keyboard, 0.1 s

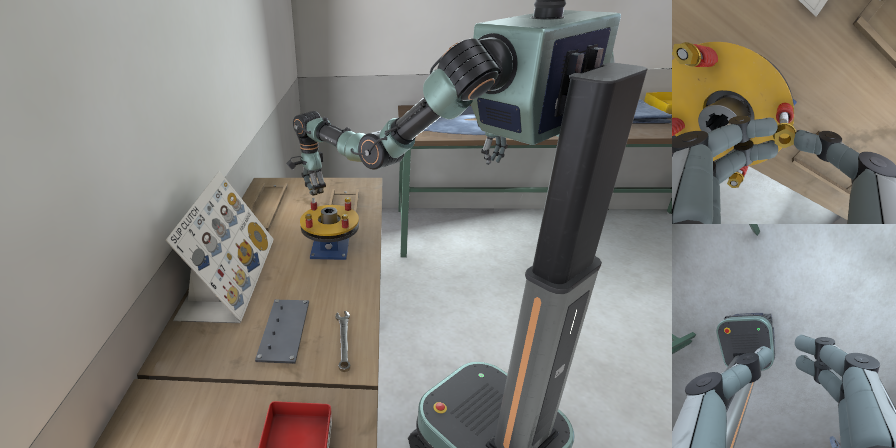R 538 659 1567, 0 100 0, 79 0 61, 22, tips 0 -20 145, 12 19 146, -12 19 147. L -107 679 1393, 1 100 -1, -47 1 88, 13, tips 0 17 130, 12 -14 131, -12 -12 130. Base. Camera 1699, -2 50 87, 100 4 0

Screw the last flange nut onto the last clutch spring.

R> x1 L> f6 x13
